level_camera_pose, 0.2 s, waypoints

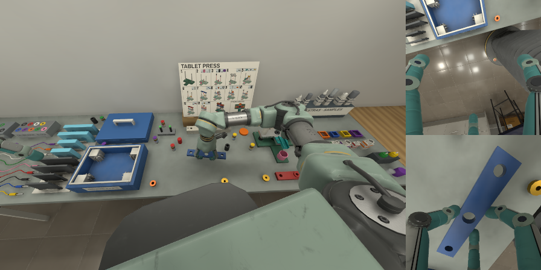R 19 599 352, 0 100 1, -10 1 -100, 43, tips 0 -32 147, 24 15 146, -24 15 145. L -407 232 108, 0 100 0, 95 0 32, 142, tips 0 82 147, 71 -41 147, -71 -41 147. Base. Camera 682, 0 78 63, 100 0 0
R505650338500600501490501400043t500500500i500500500m500500500 L398558277500600500595500532142t500500500i500500500m500500500 B500500500

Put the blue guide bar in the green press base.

R521641343500600500493500400027t500511497i493494497m507494497 L399558277500600500595500531142
